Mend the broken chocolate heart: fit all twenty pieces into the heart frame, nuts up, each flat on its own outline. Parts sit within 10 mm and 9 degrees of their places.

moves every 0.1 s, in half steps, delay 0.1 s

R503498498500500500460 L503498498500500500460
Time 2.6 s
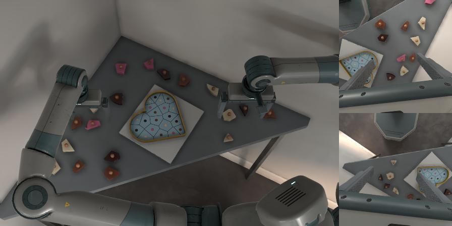C564 R569775378500600500400500501128e653723380 L439791381500600500400500500128e423732298

R502500499500500500460 L503498498500500500460
R500502500500502500466 L504500502500498500460
R497512507 L509506509500496500500
R495524514500506500500 L513514515500492500500
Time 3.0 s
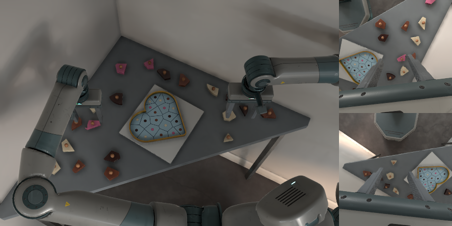C564 R569775378500600500400500501073e653723380 L440791382500600500400500500073e424731298

R491546521500508500500 L520524525500486500500
R485566531501512502500 L527536535500482500500
R482586537501514502500 L534548544501478502500
R482600543501516502500 L539558548501476502500
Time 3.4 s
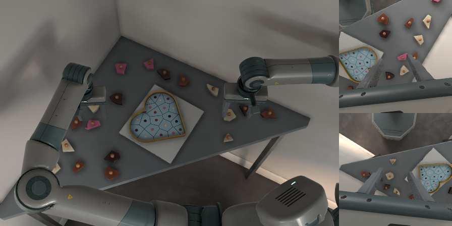C564 R567784382500600500400500506073e651727382 L443796387500600499400500492073e425729302

R482610543500518500500e482562526 L539564548502476499500
R480612541500518500500e480564524 L538566546502476499500
R482602537500514500500e480558520 L533560543502478499500
R485588531501512502500 L527550535502482499500
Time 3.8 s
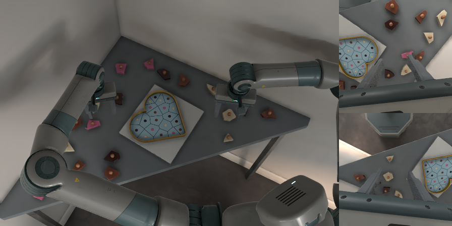C564 R563802390500600499401501517073e648737387 L449807395500600499403500478073e429726312

R491564521 L520534525502488499500
R495542514503506500500 L515522514502492499500
L510510507
R500508500
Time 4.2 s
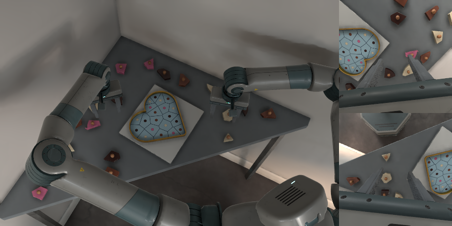C564 R561813394500600500402500521073e646744389 L452814400500600499404500471073e431725319

hold
hold
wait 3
R503496498 L502496496
R505496496 L504494495
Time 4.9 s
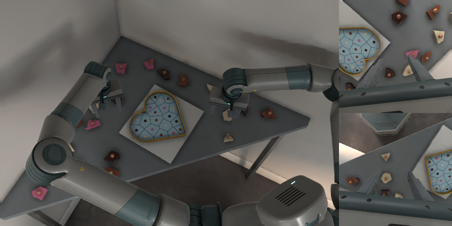C564 R561814394500600500402500521073e646745389 L453814400500600500405500470073e432725320

hold
hold
hold
hold
B498504503
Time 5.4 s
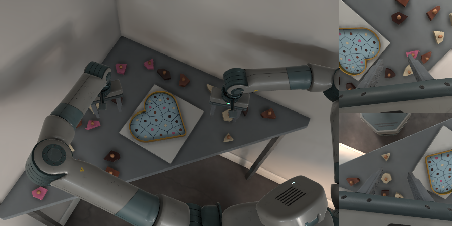C564 R561814394500600500402500521073e646744389 L453814400500600500405500470073e432725319

B494514511
B488528521
B482541530
R490496493 B478548535
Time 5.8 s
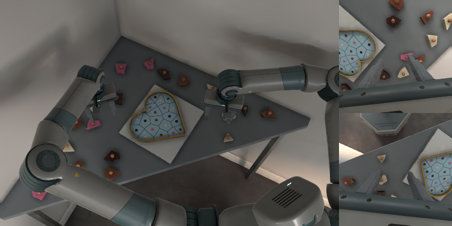C564 R553814391499600500402499518073e636744389 L444813393500600500406499467073e424725312

B477550537
B480546535
B484536528
L510494503500500503500 B490522518
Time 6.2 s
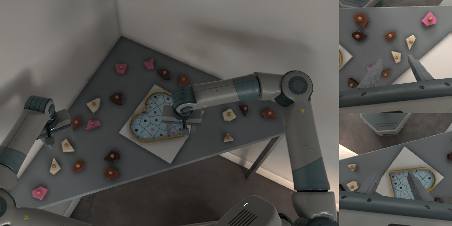C564 R517813376501600501400501508073e602744384 L408814367501600500410501457073e399725285

B496508507
L510494503
hold
hold
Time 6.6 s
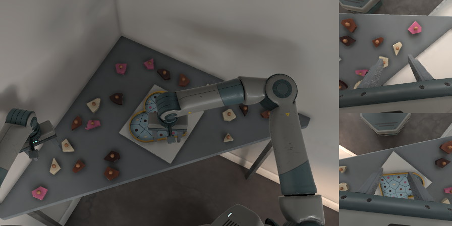C564 R509814373500600500400500505073e594745382 L401813360500600500411500454073e394725277

R493498493500500500500
hold
hold
hold
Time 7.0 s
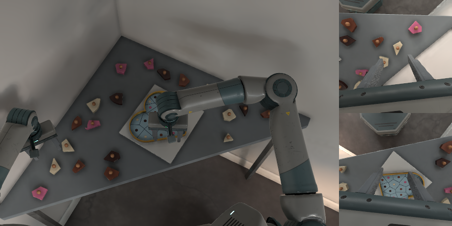C564 R508814372500600500400500504073e593745382 L400814359500600500411500454073e394725277

hold
R503498498
hold
hold
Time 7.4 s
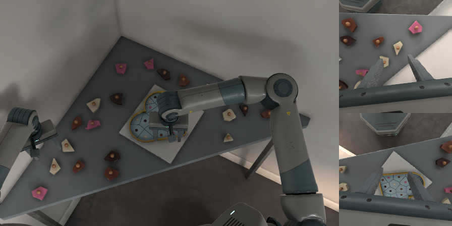C564 R509814373500600500400500505073e593745382 L401814360500600500411500454073e394725277

hold
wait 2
L501496494
L499496491
L496494488500498500500
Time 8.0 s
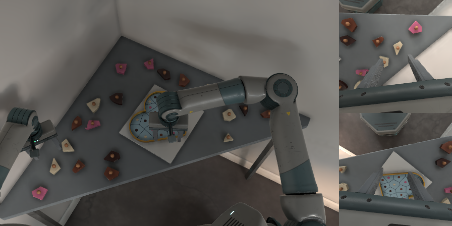C564 R509814373500600500400500505073e593745382 L401814360500600500411500454073e394725277

L494494485502498499500
L494494482502496499500
L492494479500496497500e494506482
L491492474500496497500e495504479
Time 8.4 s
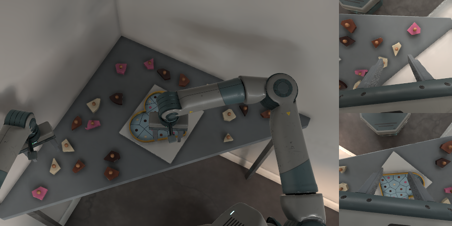C564 R509814373500600500400500505073e593745382 L400813358500600501412501453073e393726274

L492492471500496497500e494506475
L492494469500496497500e492510469
L491496467502494496500e492512469
L491498464501494494500e490516465
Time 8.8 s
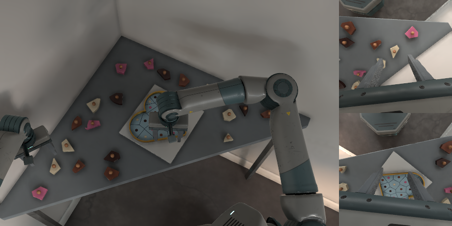C564 R509814373500600500400500505073e593745382 L398812353502600501413503451073e391727269

L493496463503494493500e490518463
L496498461503496493500
L499502461501496492500
L502504462501496492500
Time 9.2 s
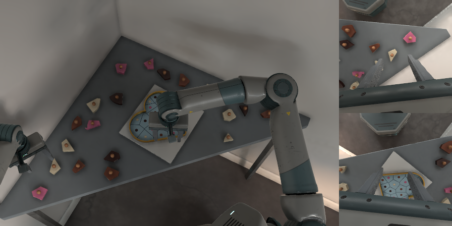C564 R509814372500600500400500505073e593745382 L396812348506600503415507448073e389731261

L506506464501498492500e489532464
L510508463503498490500e490534463
L514510465502500489500e490538465
L518514467501500487500
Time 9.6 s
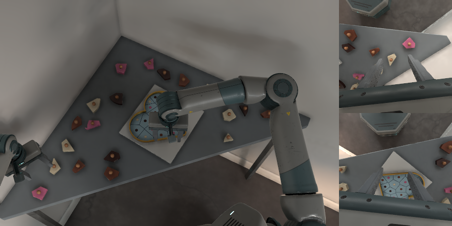C564 R509814373500600500400500505073e593745382 L396814342511599504416512447073e387737254

L523516471502502486500
L528516475502502486500e488554477
L535516480503504488500e488562479
L540518484503506488500e488566487
